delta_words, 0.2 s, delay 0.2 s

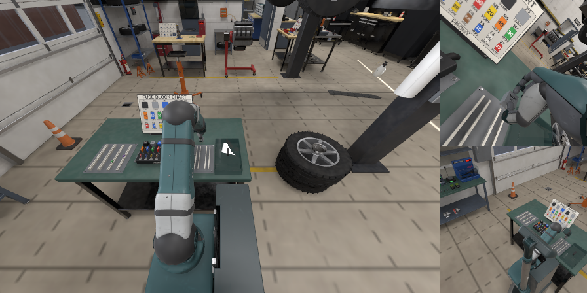R -129 699 738, 0 100 0, 1 0 100, 13, tips 18 27 107, 17 65 108, 7 44 63. Base. Head -90 47. Camera 817, 0 73 69, 100 0 0

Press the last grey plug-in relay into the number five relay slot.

R right 0 tipaway 0 close 13t500505497i501493497m500500500 B603500499
